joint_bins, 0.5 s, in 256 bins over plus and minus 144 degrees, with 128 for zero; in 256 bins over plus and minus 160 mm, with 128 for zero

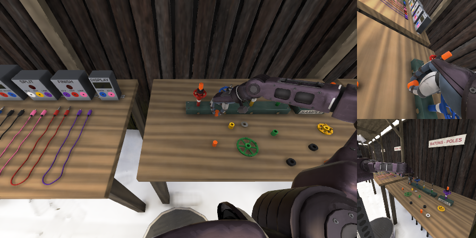R joints 98 81 -117 106 96 -35 -17, 451 -316 87, 0 0 -100, 81 59 0, 10, tips 12 28 104, 20 49 106, 5 51 105, -8 33 49, -18 34 44. Torso joints 693. Base. Camera 121 -28 557, 58 -20 -79, -33 -95 0

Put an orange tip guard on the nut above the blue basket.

137 130 139 129 129 110 137 0 128 128 128 128 128 128 128 128 128 128 129 126 128 129 128 128 128 128 128
